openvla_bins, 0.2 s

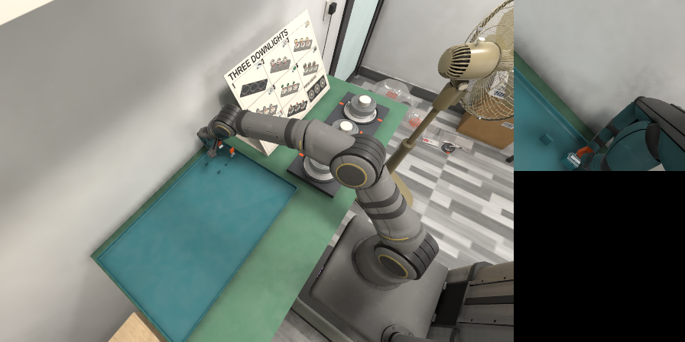R -151 -76 785, 5 50 86, -80 -50 34, 0, tips 13 30 104, 14 44 105, 6 36 59. Base. Camera 688, -5 -51 -86

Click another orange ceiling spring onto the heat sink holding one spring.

128 128 128 128 128 128 1 128 129 128 128 128 128 128 128 127 128 128 128
